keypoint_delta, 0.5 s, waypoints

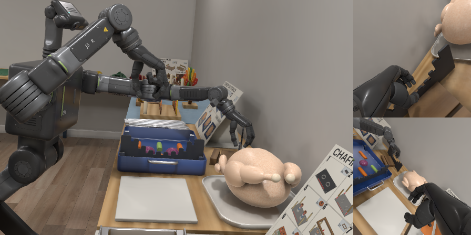R -69 167 1063, 0 100 1, 94 0 35, 32, tips 15 23 124, 24 70 125, 7 70 125, -10 41 66, -22 39 59. L 291 405 1468, 8 99 -7, -91 10 41, 24, tips 15 -27 125, 21 -66 125, 4 -67 126, -12 -66 121, -28 -69 109. Base. Camera 1349, 2 21 98, 100 -8 0

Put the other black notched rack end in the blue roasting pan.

R500500500504500502496500499t500499500i500500500m500500500r500500499l500500500 L500537500496500502504499498t500501500i500500500m500500500r500500500l500500500 B500500500
